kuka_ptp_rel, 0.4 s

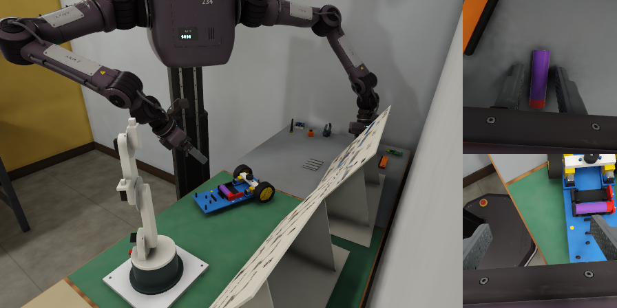R joints 62 63 -97 119 -40 4 -143, 321 -80 147, -9 63 -77, 99 15 0, 110. L joints 55 82 -113 63 -20 26 -122, 325 631 21, 23 -13 -97, -49 -87 0, 34. Torso joints 834. Base. Camera 1109 -268 546, -83 33 -45, 37 93 0

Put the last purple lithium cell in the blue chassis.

L: PTP_REL {A1 0.09, A2 0.02, A3 0.05, A4 -0.02, A5 -0.22, A6 0.07, A7 -0.07}
L: GRIP(8.7)
